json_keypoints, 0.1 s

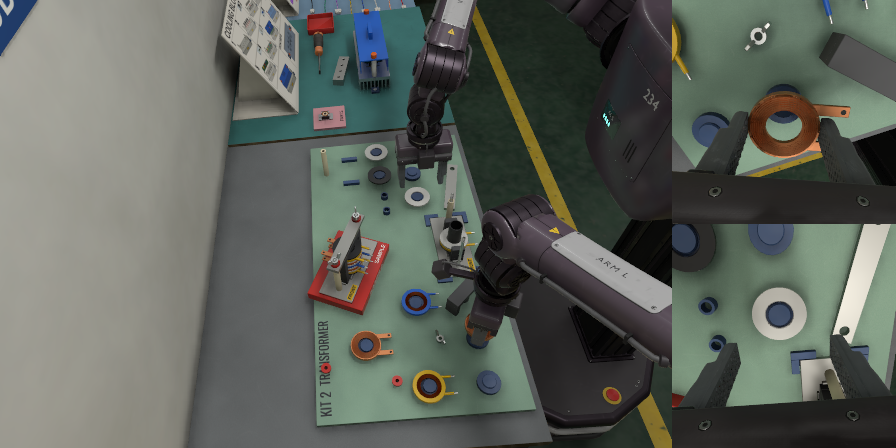R 438 -126 874, -1 0 -100, -100 -1 1, 73. L 379 217 857, 0 0 -100, -45 -90 0, 57. Base. Camera 587 587 1659, 4 -61 -79, -100 4 -9
{"right": {"points": [438.5, -126.1, 994.0, 484.1, -125.6, 873.7, 391.2, -126.3, 874.3]}, "left": {"points": [379.1, 216.6, 977.2, 362.1, 182.5, 857.1, 396.3, 251.4, 857.3]}, "base": [0.0, 0.0, 0.000]}

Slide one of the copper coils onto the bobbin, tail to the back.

{"right": {"points": [441.5, -135.1, 964.5, 487.5, -134.8, 844.3, 394.6, -135.4, 844.7]}, "left": {"points": [379.3, 216.5, 977.7, 377.8, 182.8, 857.6, 380.6, 250.6, 857.7]}}
